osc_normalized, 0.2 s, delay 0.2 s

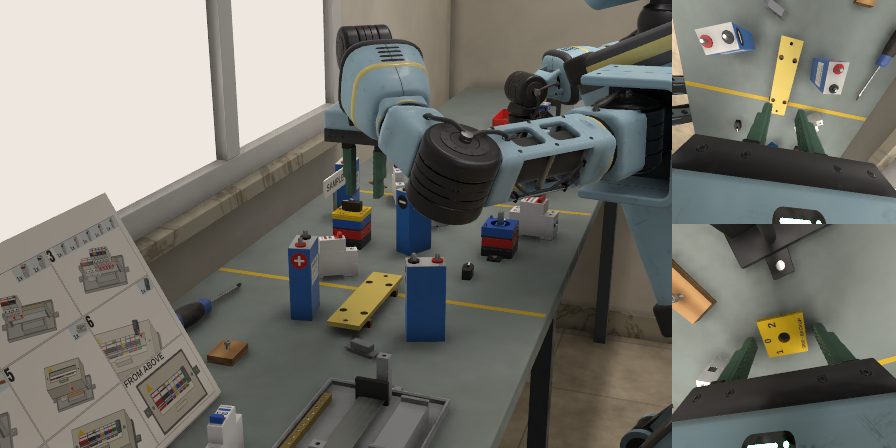R 463 -269 878, 0 1 -100, -99 -10 0, 80. L 392 416 1060, 0 1 -100, 97 25 1, 33. Base. Camera -373 1483 1470, 57 -75 -34, -80 -60 -2

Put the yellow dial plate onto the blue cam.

[0.000, 0.000, 0.000, 0.000, 0.000, 0.000, 0.27, 0.000, 0.000, 0.000, 0.000, 0.000, 0.000, 0.40, 0.000, 0.000, 0.000]
